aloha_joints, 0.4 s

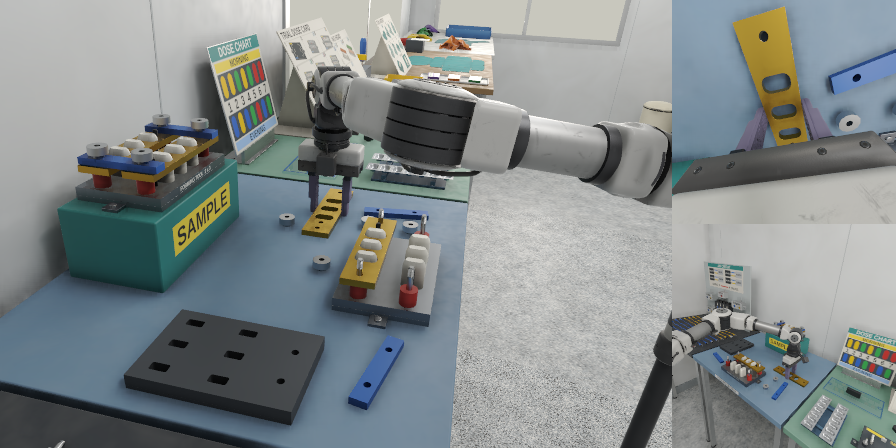R joints -20 99 96 91 80 84 25, 743 -234 14, 0 0 -100, -100 8 0, 48. Torso joints 596. Base. Camera 596 683 429, 13 -89 -44, -99 -16 4
[-0.353, 1.736, 1.681, 1.585, 1.403, 1.459, 0.436, 0.43, 0.596, 0.000, 0.000, 0.000]

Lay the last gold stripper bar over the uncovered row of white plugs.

[-0.389, 1.782, 1.635, 1.621, 1.360, 1.495, 0.431, 0.34, 0.596, 0.000, 0.000, 0.000]
